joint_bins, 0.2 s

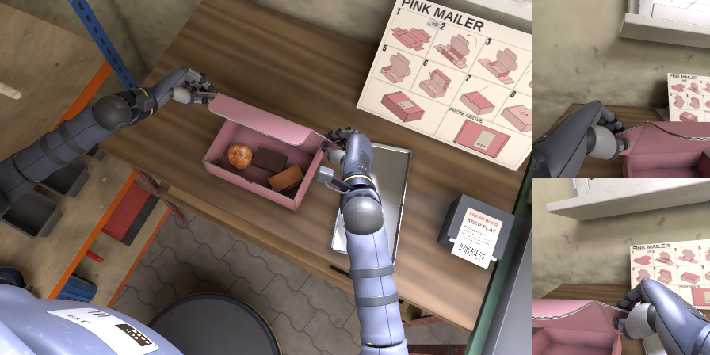R joints 25 35 -32 103 35 -37 59, 619 -120 178, 30 69 -66, 95 -17 26, 3, tips 15 35 125, 21 52 126, 4 53 125, -13 53 122, -27 53 110. L joints 22 43 -31 106 32 -35 67, 609 170 179, 36 -66 -66, -93 -24 -26, 0, tips 14 -37 125, 21 -51 125, 4 -52 126, -13 -52 123, -28 -50 109. Torso joints 766. Base. Camera 219 -228 981, 31 22 -93, 46 -89 -6

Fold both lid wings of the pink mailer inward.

99 88 152 148 46 99 169 0 129 138 124 128 125 126 128 124 127 128 127 128 128 127 128 100 84 155 148 53 90 163 1 129 126 127 128 129 128 128 129 128 128 130 128 128 128 128 128 128 128 128
